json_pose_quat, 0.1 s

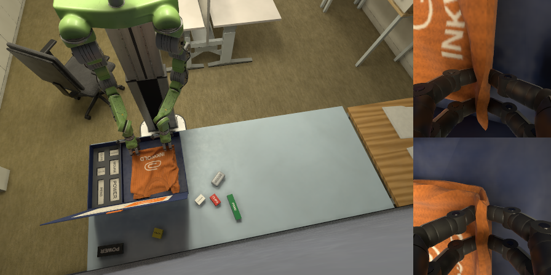R 381 -138 55, 30 0 -95, -95 -1 -30, 3, tips 19 -10 144, 18 10 144, -18 11 144, -18 -9 144. L 379 74 56, 30 0 -95, -95 0 -30, 4, tips 17 10 144, 18 -10 144, -18 -9 144, -18 10 144. Base. Camera 987 193 1459, -41 10 -91, 18 98 2
{"right": {"position": [0.381, -0.138, 0.055], "rotation": [0.107, -0.702, 0.696, -0.106], "gripper": 0.003, "thumb": [0.019, -0.010, 0.144], "index": [0.018, 0.010, 0.144], "middle": [-0.018, 0.011, 0.144], "ring": [-0.018, -0.009, 0.144]}, "left": {"position": [0.379, 0.074, 0.056], "rotation": [0.107, -0.700, 0.698, -0.107], "gripper": 0.004, "thumb": [0.017, 0.010, 0.144], "index": [0.018, -0.010, 0.144], "middle": [-0.018, -0.009, 0.144], "ring": [-0.018, 0.010, 0.144]}, "base": [0.000, 0.000, 0.000]}

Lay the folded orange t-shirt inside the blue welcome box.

{"right": {"position": [0.368, -0.138, 0.044], "rotation": [0.100, -0.703, 0.697, -0.099], "gripper": 0.000, "thumb": [0.018, 0.012, 0.131], "index": [0.018, -0.025, 0.122], "middle": [-0.018, -0.025, 0.121], "ring": [-0.018, 0.025, 0.122]}, "left": {"position": [0.367, 0.074, 0.046], "rotation": [0.100, -0.702, 0.698, -0.101], "gripper": 0.000, "thumb": [0.018, -0.015, 0.130], "index": [0.018, 0.024, 0.122], "middle": [-0.018, 0.024, 0.121], "ring": [-0.018, -0.025, 0.122]}}
